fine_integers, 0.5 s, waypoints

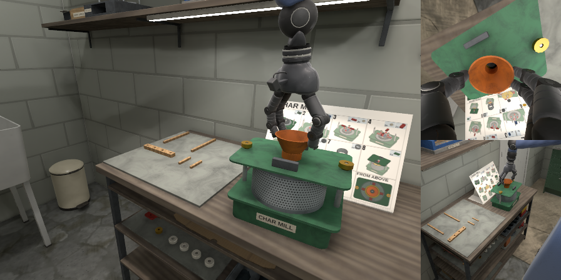R 881 -470 243, 14 -3 -99, 19 98 -1, 86, tips 0 -56 177, 15 51 178, -15 53 178. Base. Camera 351 -758 433, 61 71 -35, 76 -65 1
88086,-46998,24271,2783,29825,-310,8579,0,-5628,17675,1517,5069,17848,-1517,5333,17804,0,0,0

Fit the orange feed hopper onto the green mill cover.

88041,-47034,24238,2795,29798,-182,9441,0,-6124,17671,1517,5581,17855,-1517,5769,17811,-3,7,5
